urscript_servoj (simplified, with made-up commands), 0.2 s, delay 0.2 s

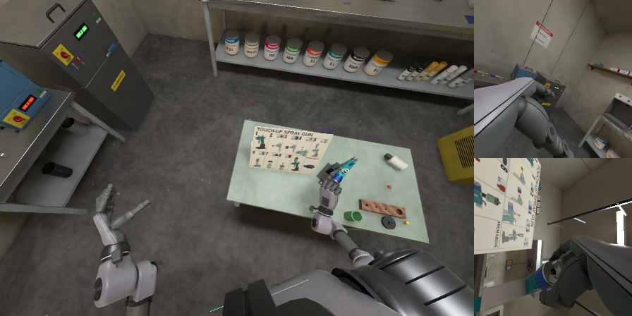R joints -30 24 57 -129 -83 120, 231 -528 197, 44 -90 1, 66 33 67, 34, tips 15 13 124, 24 80 126, 5 44 70, -12 41 61, -27 38 56. L joints -40 23 139 -36 -25 121, 383 286 452, 78 -52 -36, -61 -76 -22, 96, tips 15 12 123, 26 -105 124, 5 -106 125, -16 -106 122, -40 -102 103. Torso joints 711. Base. Head -18 69. Camera 213 -17 958, 34 -11 -93, -31 -95 0
right: servoj([-0.5173, 0.4248, 0.9893, -2.2498, -1.4442, 2.1012])
right: rq_move(164)
right: set_thumb([0.015, 0.013, 0.124])
right: set_index([0.024, 0.080, 0.126])
right: set_middle([0.005, 0.044, 0.070])
right: set_ring([-0.012, 0.041, 0.061])
right: set_little([-0.027, 0.038, 0.056])
left: servoj([-0.6944, 0.4089, 2.4186, -0.6216, -0.4359, 2.1114])
left: rq_move(0)
left: set_thumb([0.015, 0.012, 0.123])
left: set_index([0.026, -0.105, 0.124])
left: set_middle([0.005, -0.106, 0.125])
left: set_ring([-0.016, -0.106, 0.122])
left: set_little([-0.040, -0.102, 0.103])
set_torso([0.711])
set_base([0.000, 0.000, 0.0000])
set_head([-0.3127, 1.2007])

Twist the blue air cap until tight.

right: servoj([-0.7793, 0.5742, 1.4200, -2.0341, -0.8766, 1.2189])
right: rq_move(163)
right: set_thumb([0.015, 0.012, 0.124])
right: set_index([0.023, 0.081, 0.126])
right: set_middle([0.005, 0.044, 0.074])
right: set_ring([-0.012, 0.040, 0.066])
right: set_little([-0.027, 0.038, 0.059])
left: servoj([-0.6932, 0.4066, 2.4188, -0.6205, -0.4366, 2.1085])
set_base([0.000, 0.000, 0.0001])
set_head([-0.3114, 1.2003])
